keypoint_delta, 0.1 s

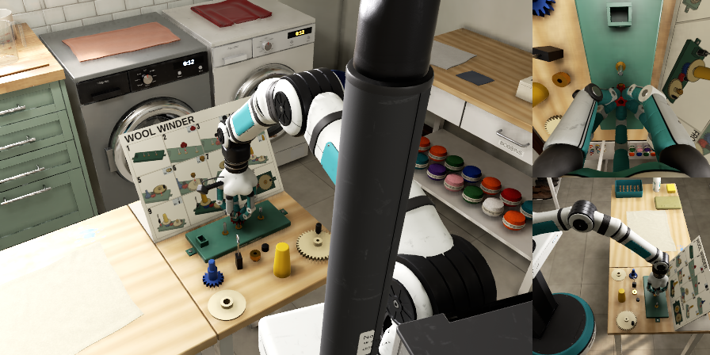R -78 891 1054, -1 100 0, 37 1 93, 13, tips 0 -15 146, 14 -4 146, 9 12 146, -8 12 146, -15 -5 147. Base. Camera 960, 0 59 81, 100 0 0

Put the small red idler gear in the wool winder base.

R500506500505499513495499488t500510495i485502492m489489491r509490492l516504491
